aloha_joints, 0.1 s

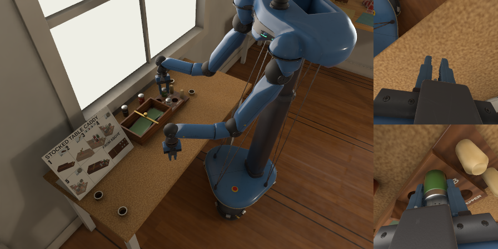R joints 28 20 75 11 -102 60, 501 -391 829, -2 22 -97, -100 -7 0, 41. L joints -6 17 82 0 -99 96, 538 169 834, 0 0 -100, 100 0 0, 17. Torso joints 717. Base. Camera 647 1031 2050, -14 -66 -74, -98 20 1
[-0.101, 0.296, 1.427, 0.003, -1.727, 1.673, 0.18, 0.487, 0.356, 1.306, 0.194, -1.782, 1.047, 0.43, 0.717, 0.000, 0.000, 0.000]

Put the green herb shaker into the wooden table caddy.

[-0.101, 0.297, 1.426, 0.003, -1.727, 1.673, 0.18, 0.487, 0.356, 1.303, 0.193, -1.778, 1.047, 0.60, 0.717, 0.000, 0.000, 0.000]
